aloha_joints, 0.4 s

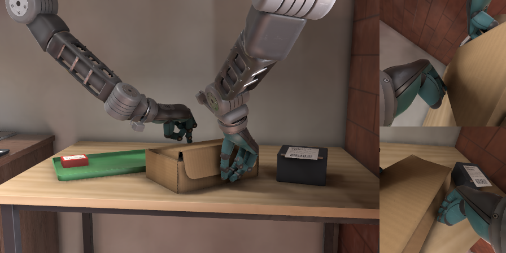R joints -29 15 -40 95 -35 -44 85, 196 -49 814, -11 30 -95, 93 -30 -20, 4, tips 15 37 125, 23 57 125, 6 56 125, -10 40 66. L joints -6 41 -74 93 90 46 -77, 265 120 869, 57 -2 -82, -65 59 -47, 0, tips 21 -44 80, 17 -47 124, 6 -44 74, -10 -40 66. Torso joints 617. Base. Camera -621 -518 1095, 80 57 -17, 58 -81 0
[-0.104, 0.723, -1.291, 1.618, 1.563, 0.804, -1.340, 0.00, 0.021, -0.044, 0.080, 0.017, -0.047, 0.124, 0.006, -0.044, 0.074, -0.010, -0.040, 0.066, -0.498, 0.255, -0.704, 1.650, -0.603, -0.773, 1.486, 0.05, 0.015, 0.037, 0.125, 0.023, 0.057, 0.125, 0.006, 0.056, 0.125, -0.010, 0.040, 0.066, 0.617, 0.000, 0.000, 0.000]

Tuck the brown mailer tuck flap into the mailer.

[-0.095, 0.699, -1.293, 1.582, 1.569, 0.786, -1.337, 0.00, 0.021, -0.044, 0.081, 0.016, -0.051, 0.125, 0.006, -0.044, 0.074, -0.010, -0.040, 0.067, -0.512, 0.275, -0.701, 1.705, -0.572, -0.750, 1.484, 0.06, 0.015, 0.038, 0.125, 0.025, 0.058, 0.127, 0.006, 0.056, 0.125, -0.010, 0.040, 0.065, 0.616, 0.000, 0.000, 0.000]
